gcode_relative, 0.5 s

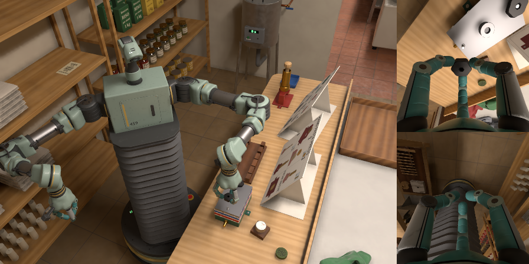R 433 -353 180, 0 0 -100, -89 -45 0, 14, tips 0 -15 147, 13 8 147, -13 8 146. L 524 262 183, 0 0 -100, -66 75 0, 31, tips 0 21 145, 22 -13 146, -21 -13 146. Base. Camera 1313 -12 1278, -73 16 -67, 25 97 -5

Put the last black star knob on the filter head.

T1 G91 G1 X0.1 Y0.9 Z0.3 A0.0 B0.0 C0.0 S13.9
T2 G91 G1 X0.1 Y0.8 Z-0.1 A0.0 B0.0 C0.0 S16.8
M100 (base) -0.3 0.4 0.0
